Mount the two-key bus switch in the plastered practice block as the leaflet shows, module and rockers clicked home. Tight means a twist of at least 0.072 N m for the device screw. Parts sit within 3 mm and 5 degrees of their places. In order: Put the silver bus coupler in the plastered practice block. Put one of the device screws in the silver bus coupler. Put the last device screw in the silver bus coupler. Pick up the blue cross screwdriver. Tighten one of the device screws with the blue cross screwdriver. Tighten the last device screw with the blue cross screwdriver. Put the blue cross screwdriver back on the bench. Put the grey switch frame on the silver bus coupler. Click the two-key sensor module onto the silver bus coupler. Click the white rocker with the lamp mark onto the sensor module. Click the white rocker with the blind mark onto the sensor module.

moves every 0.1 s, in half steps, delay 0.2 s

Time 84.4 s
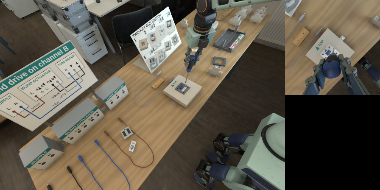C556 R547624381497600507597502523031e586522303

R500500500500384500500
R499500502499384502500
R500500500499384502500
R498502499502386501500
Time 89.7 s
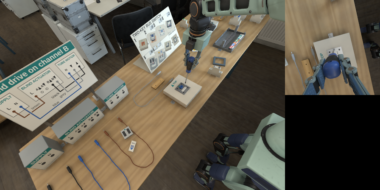C556 R547626381503600507580502440031e573527299

R500492500500386500500e530488511
R500494500500384500500
R500494500500386500500
R500498500500386500500
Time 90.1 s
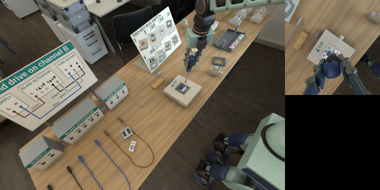C556 R547624381497600507597501524031e582523301

R497500500500386500500
R498500499500384500500
R498500499500386500500
R500500500499384502500
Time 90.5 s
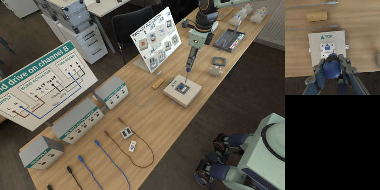C556 R546624381493600503554501584031e588522305

R500500500499386502500
R500500500500386500500e496508518
R500500497502386501500
R498500499502384501500
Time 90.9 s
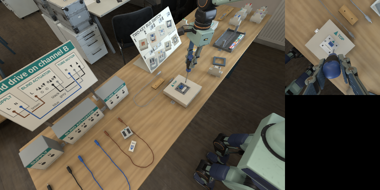C556 R546624381493600495460501591031e589523311

R500498500500386500500
R500500500500394500500
R501500498500432500500
R500500500502478501500
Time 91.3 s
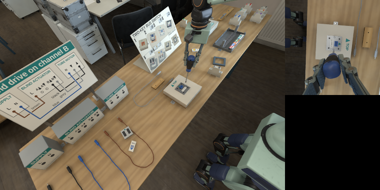C556 R546624380499600492404501528031e589525314

hold
R500500500500500500500
R500502500
R500518500498506499500
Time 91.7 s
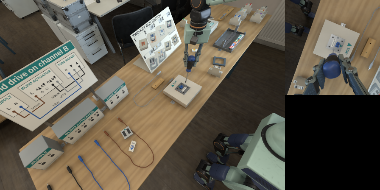C556 R546624380500600493400501509031e590525315

R500534500500512500500
R500540500500510500500
R500530500500512500500
R500518500500548500500
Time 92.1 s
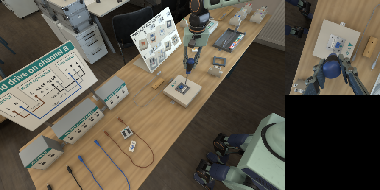C556 R546628380500600492401501513031e589526316

R500514500500590500500
R499516502500610500500e488498483
R499516502500616500500
R499514502498616499500
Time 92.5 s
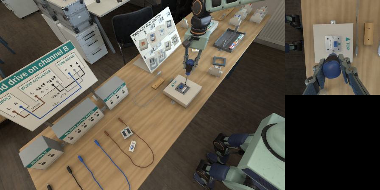C556 R546630381497600493412501548031e588526316

R500514500498618499500
R500514500500616500500
R498514499500616500500
R500514500498616499500e477502477
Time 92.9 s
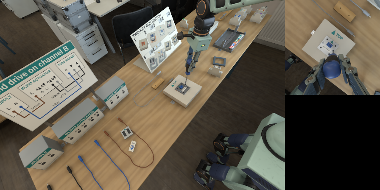C556 R547630381492600498492501600031e586525311

R500514500498618499500
R500514497498614499500
R500514497500614500500
R500514500499616502500
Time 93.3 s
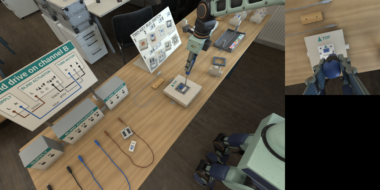C556 R547630381493600505563501577031e583524305

R498514499499616502500e455516482
R498514499499618502500
R497514498500616500500
R498514499500616500500
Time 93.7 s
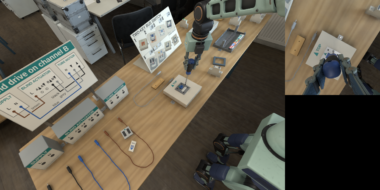C556 R547631381499600508600501502031e577526301

R498514499500616500500
R497514498502618501500e442538490
R497514498503618500500
R496514499501614498500
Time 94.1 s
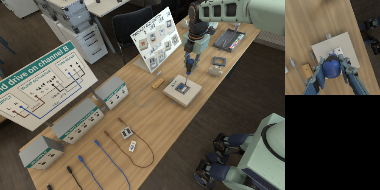C556 R547631381506600505557501418031e567531298

R496510502500604500500
R497498500502564501500
R497486500503506500500
R500484500502448501500
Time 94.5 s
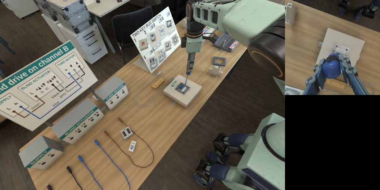C556 R547631381508600499486500401031e556539298

R501490498502406501500
R502492501500388500500e545464495
R500490500500384500500e548466500
R499490502500386500500
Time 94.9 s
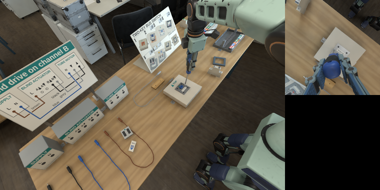C556 R547629381507600503516502401031e561535296

R502488501500386500500
R500490500499388502500
R499490502499384502500
R500492500500386500500
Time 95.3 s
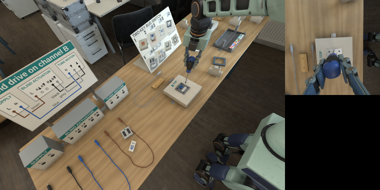C556 R547626381503600508586501449031e572528297

R500492500500386500500
R498494499500386500500e523494516
R499498502500386500500
R497500500500384500500
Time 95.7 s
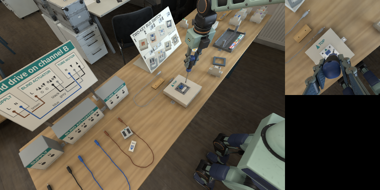C556 R547625381496600507594502534031e583523301

R500500500500386500500
R500500500500384500500
R498500499500386500500
R498500499499386502500
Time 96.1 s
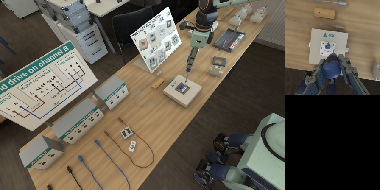C556 R546624381492600501534501594031e586523306

R501500498499384502500
R501500498502386501500e498506516
R498500499502384501500
R500500497500382500500
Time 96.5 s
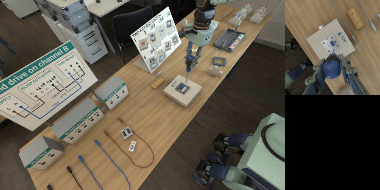C556 R546624381494600494441502581031e588524311

R502500501500394500500
R500500500499436502500
R498500499500476503500
hold
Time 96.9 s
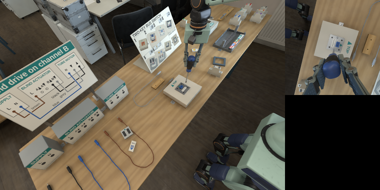C556 R546624381501600492401502513031e588526314

R500498500500500500500
hold
hold
R503518500500508500500
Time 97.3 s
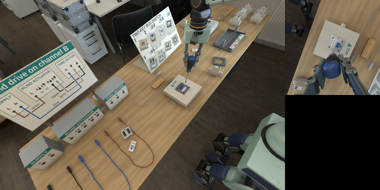C556 R546624380500600492400501509031e588525315

R503534500500516500500
R502538501498512499500
R500532500500512500500
R500520500500548500500
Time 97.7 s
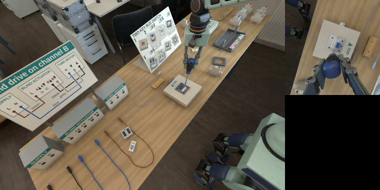C556 R547629381500600491401501516031e587526316

R500514500500592500500
R499514502498612499500e488498483
R500514500500614497500
R498514499500616497500
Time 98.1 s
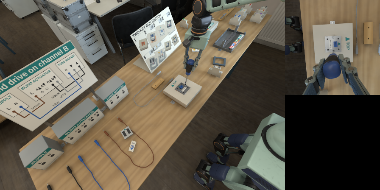C556 R547631381495600492419501559031e587526315

R500514500498616499500
R502514501498616499500
R500514500498614499500
R500514500501614498500e477502474
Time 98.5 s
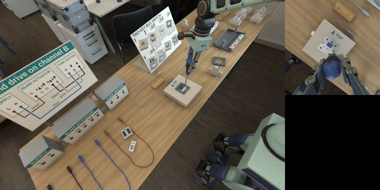C556 R547631381491600498493501600031e585525310

R500514500501616498500e471504472
R500514500500616500500e470506476
R502514501500616500500
R500514500498616499500
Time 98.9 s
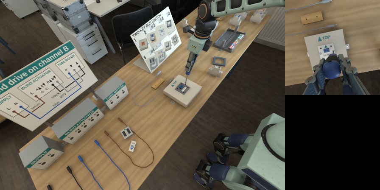C556 R547631381492600505563501577031e582524304

R500514500498616499500
R500514497500618500500e446526478
R500514497501616498500
R498514499501614498500
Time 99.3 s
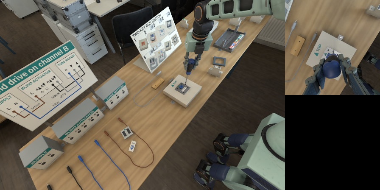C556 R547631381498600508600502501031e575527300

R497514500500614500500
R497514500500616500500
R497514500503616500500e443546495
R498512499503614500500e447548496
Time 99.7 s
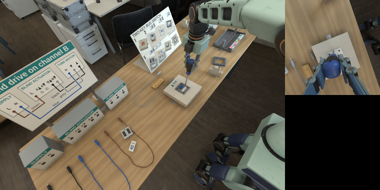C556 R547631381506600506565501424031e563534296

R497510500503606500500
R499498502503560500500
R499486502503508500500
R499484502503450500500
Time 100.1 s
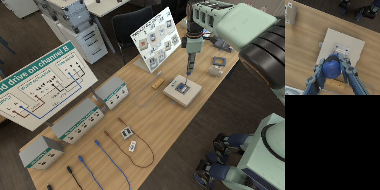C556 R547631380508600499482500402031e553543296

R500488500502406501500
R500492500500390500500
R500492500500386500500e550458499
R500490500500386500500e552460503
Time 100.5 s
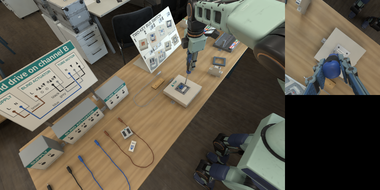C556 R547629381508600504528502404031e557538295

R500490500500386500500e557462509
R500488503500384500500e558466513
R500490500498384499500e555472518
R500490500498384499500e551476520
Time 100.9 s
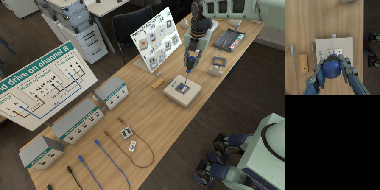C556 R547626381502600509591502459031e569529295

R499492502499384502500e543482519
R497496500499386502500e535490520
R498498499500384500500
R498498499500384500500
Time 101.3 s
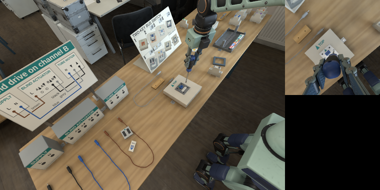C556 R547625381495600507590502544031e580524299

R500498500499386502500
R500502500499384502500
R498502499500386500500e503504522
R498500499502386501500
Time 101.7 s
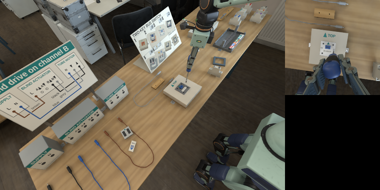C556 R547624381491600500524502597031e585523305

R498500499502386501500
R501500498500386500500
R501500498500386500500
R501500498500386500500e498508516
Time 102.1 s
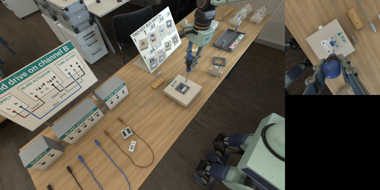C556 R547625381494600494441501580031e586524310

R500500500499392502500
R500500500499432502500
R500498500502476501500
hold
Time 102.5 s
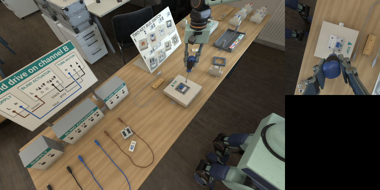C556 R547625380500600491402502519031e586526314

hold
R500518500498508499500
R500534500497516500500
R500538500497512500500
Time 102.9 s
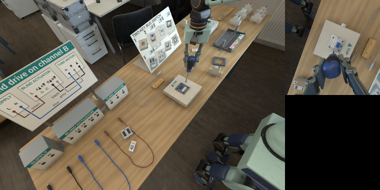C556 R547624380500600492400501509031e587526314

R501532498500512500500
R500518500500550500500
R500514500500592500500
R499514502498610499500e489498481
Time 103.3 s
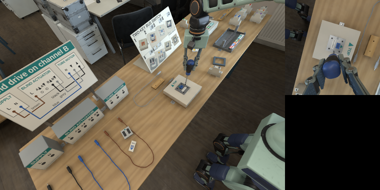C556 R547631380499600491403501523031e585527316

R497514500500614497500e487496477
R498514499500618497500e490494474
R500514500498616499500e490496474
R502514501498616499500
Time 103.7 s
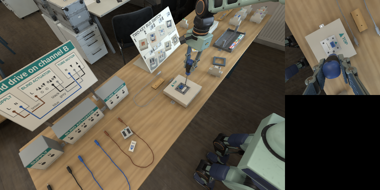C556 R546631381492600494451501587031e584526312

R500512500498614499500
R500512500498616499500
R500512500498618499500
R498512499500618497500e465508470
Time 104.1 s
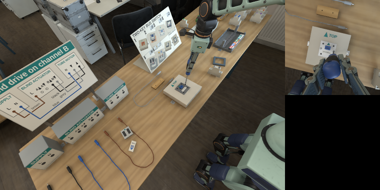C556 R547631381490599502535502594031e583525306

R498512499501614498500e457512471
R501512498500614500500e454516474
R503512500500618500500e447524476
R500512500500618500500e442530477
